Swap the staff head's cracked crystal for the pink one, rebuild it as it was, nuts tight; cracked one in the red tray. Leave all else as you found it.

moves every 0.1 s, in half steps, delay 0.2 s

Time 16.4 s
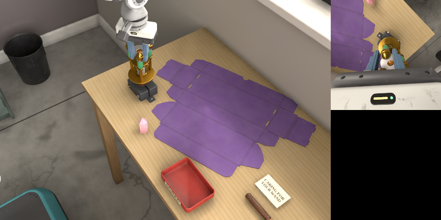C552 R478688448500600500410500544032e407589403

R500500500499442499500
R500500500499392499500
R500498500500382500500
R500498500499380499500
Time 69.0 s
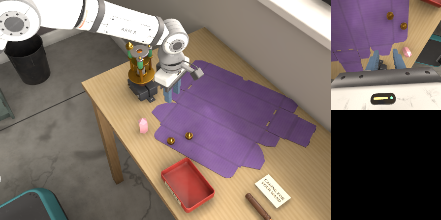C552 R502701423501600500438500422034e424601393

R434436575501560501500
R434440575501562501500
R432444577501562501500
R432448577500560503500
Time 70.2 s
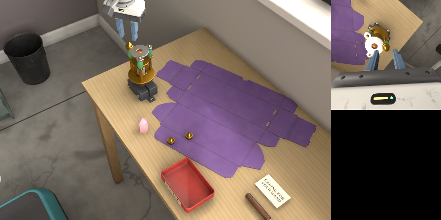C552 R470679461500600500407500538034e402587407

R501522499501522499500
R500514500501508499500
hold
hold
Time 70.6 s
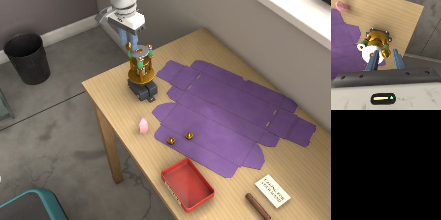C552 R470688461500600500422500563034e404590409

hold
R500500500500454500479
R500500500500408500500
R500500500499384499500
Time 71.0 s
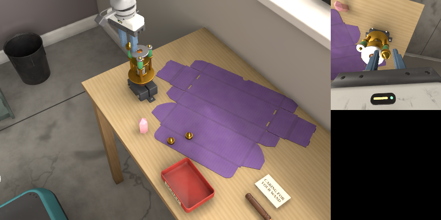C552 R470688461500600500421500561034e404590409

R500500500499382499500
R499500501499380499500
R497500500500380500500
R497500500499382499500
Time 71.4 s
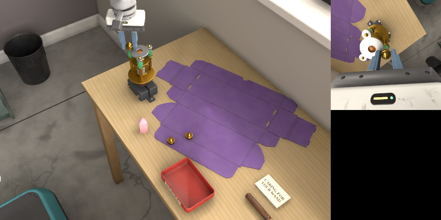C552 R470688461500600500401500486025e404590409

R497500500499382499500
R497500500499382499500
R497500500500382500500
R497500500499382499500
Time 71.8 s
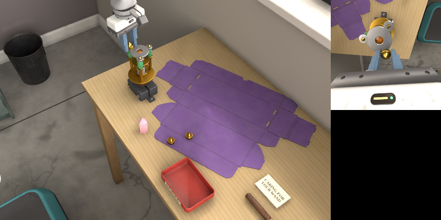C552 R470688461500600500444500417025e404590409

R496500499499382499500
R496500499497380500500
R497500497497380500500
R497500497497382500500
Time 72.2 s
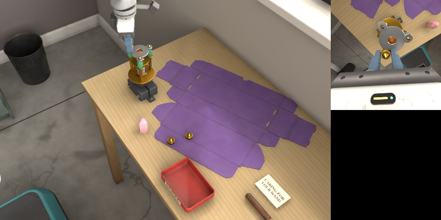C552 R470688461501600501513501401025e404590409

R497500497497382500500
R497500497499382499500
R497500497497382497500
R499500496497382497500
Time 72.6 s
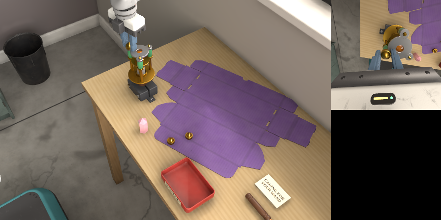C552 R470688461500600501588501453025e404590409

R499500496497382497500
R499500496499382499500
R499500496499380499500
R499500496499380499500
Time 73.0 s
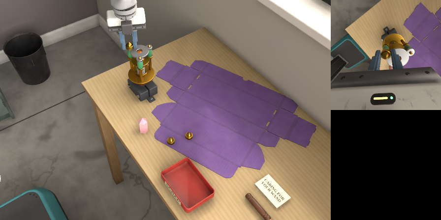C552 R470688461499600501594500533025e404590409

R500500497500382497500
R500500497500382497500
R500500497500382497500
R500500497500382497500
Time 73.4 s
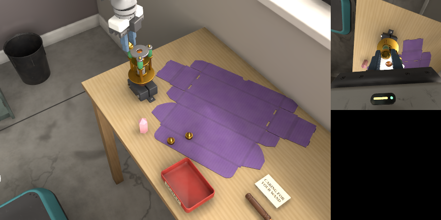C552 R470688461499600500548500588025e404590409

R500500497500390497500
R501500499499428499500
R501500499500470500500
hold
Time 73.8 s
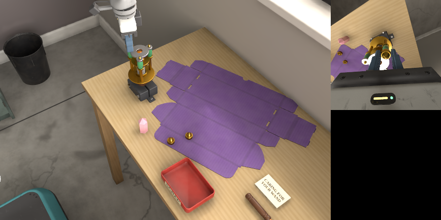C552 R470688461500600500469500595025e404590409

hold
R500500500500546500514
R500500500500594500506
R501500499500618500500
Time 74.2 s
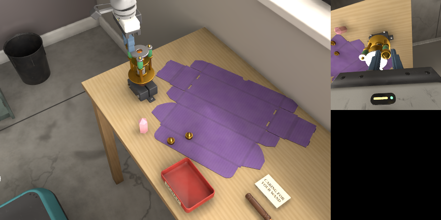C552 R470688461500600500457500590025e404590409

R500500500501618501500
R499498499501618501500
R499498499501618501500
R500498500500618500500
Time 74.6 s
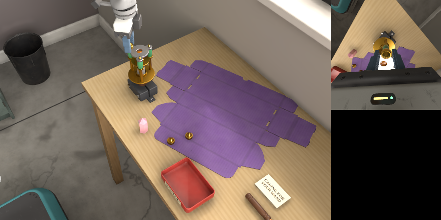C552 R470688461500600500527500596031e404590409

R500500500500618500500
R500500500501618501500
R500500500501618501500
R500500500501618501500
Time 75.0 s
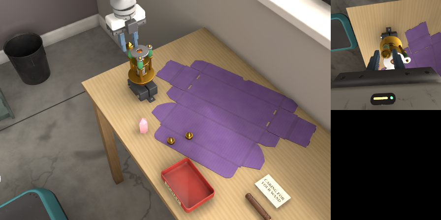C552 R470688461500600500594500535031e404590408

R499500501500618503500
R500500500501620501500
R500500500500620500500
R499500499500618500500
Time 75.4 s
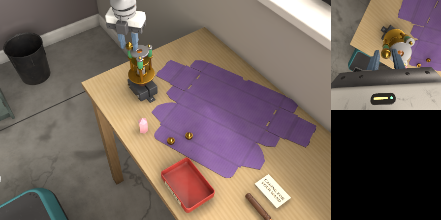C552 R470688461500600500589500454031e404590409

R499498499501618501500
R500498500501618501500
R500500500501618501500
R500500500501618501500
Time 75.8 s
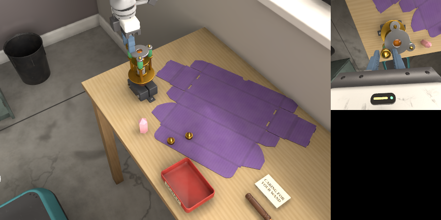C552 R470688461500600500535500406031e404590409

R500500500501618501500
R500498500500618500500
R500500500500618500500
R500500500501618501500
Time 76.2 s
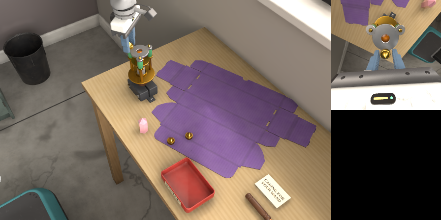C552 R470688461500600500446500416031e404590409

R499500499501618501500
R499500499501618501500
R500498500500618500500
R500498500500618500500
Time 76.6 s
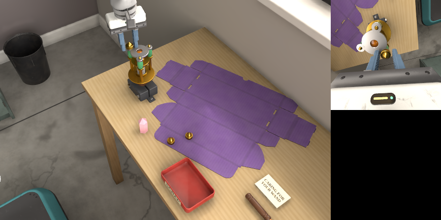C552 R470688461500600500401500484031e404590409

R500500500500604500485
R500500500500526500500
R500500500500440500500
R500500500500392500500
